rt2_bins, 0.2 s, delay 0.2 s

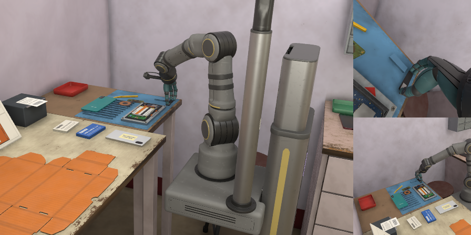R 350 -281 15, -2 0 -100, 6 -100 0, 50, tips 13 8 105, 17 71 105, 3 71 105. Base. Camera -214 1134 581, 32 -86 -39, -93 -36 3

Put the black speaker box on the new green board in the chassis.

0 128 128 128 128 128 128 160 129 132 127 128 126 127 128 128 128 128 128 128
